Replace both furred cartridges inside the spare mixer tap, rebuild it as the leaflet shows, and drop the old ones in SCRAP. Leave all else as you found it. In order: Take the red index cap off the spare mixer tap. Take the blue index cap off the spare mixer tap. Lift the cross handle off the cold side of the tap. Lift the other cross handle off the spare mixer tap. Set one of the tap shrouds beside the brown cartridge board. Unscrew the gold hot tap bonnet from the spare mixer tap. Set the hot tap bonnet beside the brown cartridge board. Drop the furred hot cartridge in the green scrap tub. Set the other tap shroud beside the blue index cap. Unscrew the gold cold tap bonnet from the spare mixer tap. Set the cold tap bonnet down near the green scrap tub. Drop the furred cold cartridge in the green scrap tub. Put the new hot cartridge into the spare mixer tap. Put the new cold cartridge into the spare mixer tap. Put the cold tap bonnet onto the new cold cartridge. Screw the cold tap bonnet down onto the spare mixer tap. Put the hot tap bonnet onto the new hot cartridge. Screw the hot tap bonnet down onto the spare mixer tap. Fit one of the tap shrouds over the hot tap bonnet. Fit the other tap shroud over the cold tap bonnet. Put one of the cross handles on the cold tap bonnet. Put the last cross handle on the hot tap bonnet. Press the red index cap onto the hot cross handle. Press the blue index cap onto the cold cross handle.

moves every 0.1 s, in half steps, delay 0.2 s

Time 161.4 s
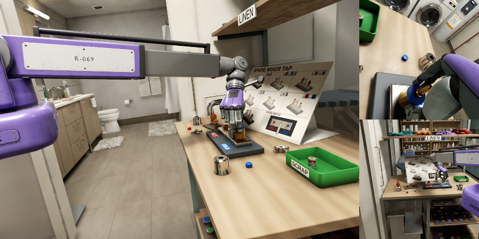C513 R545559429501600500441500419031t515522622i524569623m506569623r492532579l482532570e536506443

Rt501507498i499497499m500497498r500499498l500500499
R500498500t502516495i499493498m500493497r500499496l501499496
Rt502522493i498489497m499490496
Rt502520494r500499496l502499496
Rt502520494i498489498m499489497r500499496l501499496
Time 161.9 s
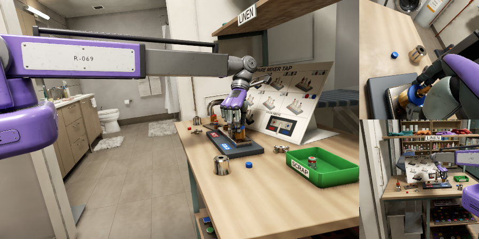C513 R545560429500600499435499424027t515525621i524567623m506567622r492531576l483532567e537506443

R498496500r500499496
R498496500502502500500r500499496l501499496
Rm500490496r500499496l501500496
hold
Ri498488497r500499496l500500497
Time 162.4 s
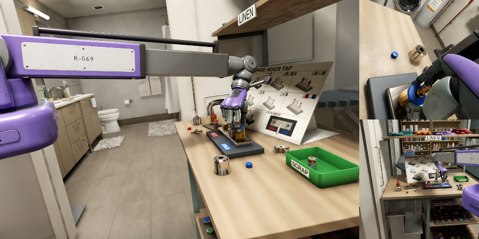C513 R545560429500600500434500425027t515525622i524567623m506567623r492529571l484530561e537506442

R500496500500480500500
R500496500500438500500r500499496l500500498
R498496500500402500500
R498496500500386500500
R498496500500382498500t501519494r500501498
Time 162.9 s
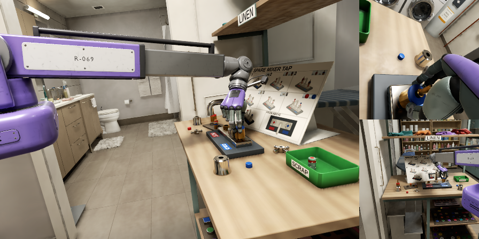C513 R545560429499600500455500411027t515526622i524568623m506567623r492528566l483530558e534506444

R498496500502382498500
R498496500502380498500
R498496500500382500500t500519494r499501497
R498496500500382498500
R498496500502380498500
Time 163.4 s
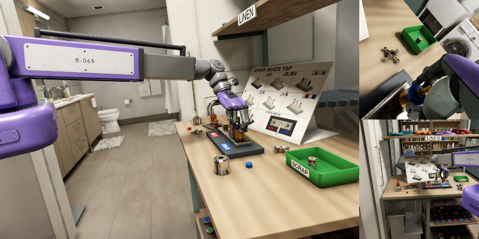C513 R545559429499600500556500417027t516526622i524568623m506567623r492529565l483531557e505505438

R496496501502380498500
R496496501502382500500
R496496501502384500500
R496496499502388498500
R496496499502388498500
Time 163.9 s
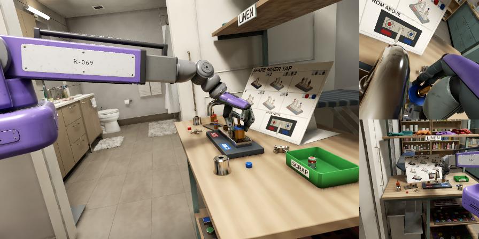C513 R545559429499600499600501492027t514526622i524568623m506568623r492529564l483531556e495504421

R498496498502388500500
R498496498502384502500
R498496498502382502500
R498496498504382499500
R498494498502382500500
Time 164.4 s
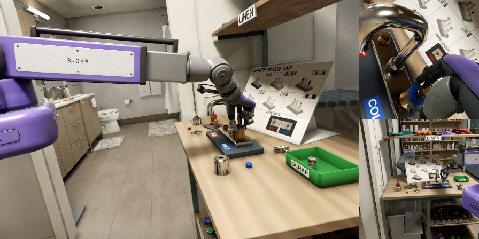C513 R545559429500600499565501576027t514526622i524568623m505568623r492529564l483531556e503504403

R498494498502382502500
R498494500500382502500
R498494498500382502500
R498492498500384502500
R498492500498384502500
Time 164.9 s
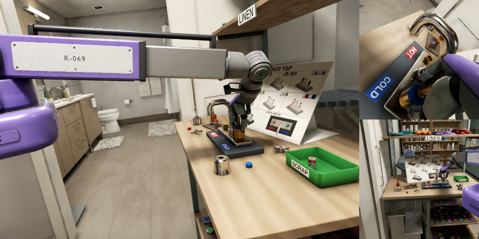C513 R545559429501600500472500596027t514525622i524567623m506567623r492529564l483531556e528505399

R500496500498384502500
R500496500498396500500
R500496500500436500500
R498496500498474500500
R498498498
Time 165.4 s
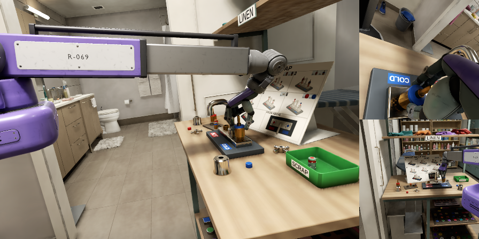C513 R545558429500600501406500533027t514525622i524567623m506567623r492529564l483531556e548504417

Rt503519493
hold
hold
R498490498
R498480498
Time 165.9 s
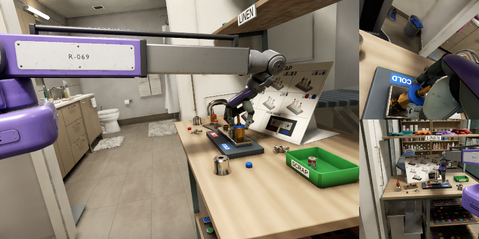C513 R545558429500600500405500531027t515525621i524567623m506567623r492529564l483531556e548505418

R498468498
R498464498500506500500
R498472498500530500500
R500486498500560500500
R500494498502578500500
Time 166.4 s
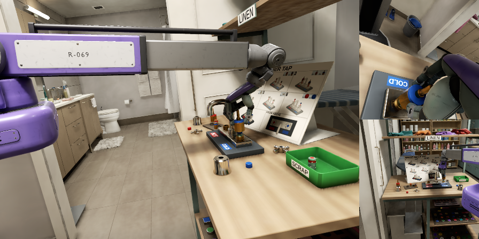C513 R545553429500600500406500534027t515525621i524567623m506567623r492529564l483531556e548501418

R500498498502582500500
R498498498502584500500
R497496496500580500500
R497488492500564500500
R500480486502546498500
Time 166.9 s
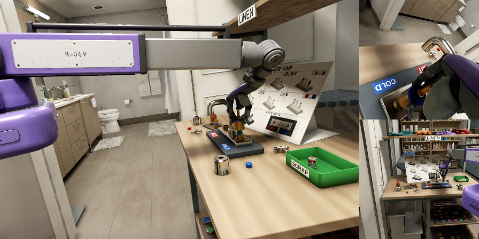C513 R545552429499600500450500587027t515525621i524567623m506567623r492529564l483531556e537499403

R500480470502538498500
R501486451500538498500
R502500429500540500500
R503510417500540500500
R503520405500540500500
